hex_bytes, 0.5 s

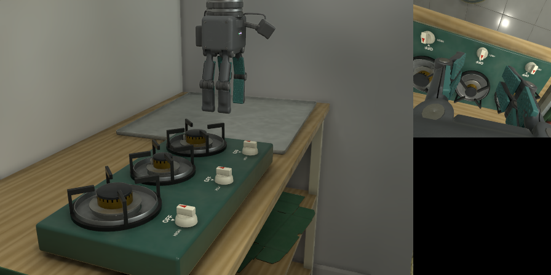R 29 190 781, -1 100 0, -39 0 -92, 64. Camera 417, 0 32 95, 100 1 0

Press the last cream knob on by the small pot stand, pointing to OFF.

8597F16E27EB7FC801000
